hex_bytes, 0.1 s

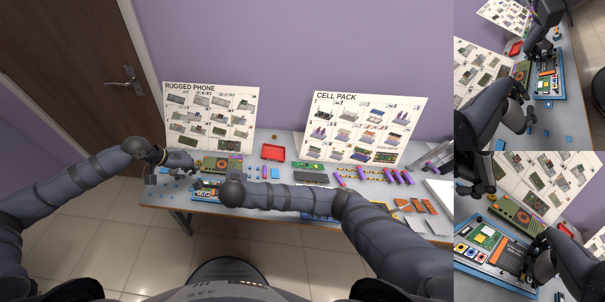R 17 581 304, 1 100 6, 16 -6 98, 0, tips 17 35 106, 19 55 108, 7 44 63, -10 41 57, -22 41 51. L -154 536 325, 1 100 0, -92 0 -40, 4, tips 18 -33 106, 18 -61 108, 6 -43 74, -10 -40 66, -21 -39 60. Base. Head 0 50. Camera 1378, 0 76 65, 100 0 0

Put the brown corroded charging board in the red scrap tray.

8207FD7E4800800800FFF7FF7E08167FF81C8138008008007F98207ED800800800800800800800800800F64800800800800800800800800800800800800800800800800800800800800
